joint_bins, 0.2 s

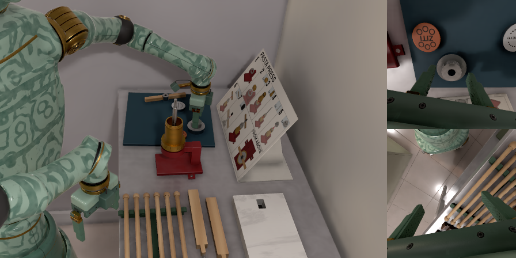R joints 95 8 -110 107 109 -84 124, 349 15 149, 0 0 -100, 0 100 0, 110. L joints -29 63 24 90 95 -93 39, 269 603 56, 0 0 -100, -38 93 0, 59. Torso joints 382. Base. Camera 884 -502 1039, -38 67 -63, 84 54 7

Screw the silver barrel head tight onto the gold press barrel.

128 128 128 128 128 128 128 255 133 126 121 124 124 132 125 137 128 128 128 128
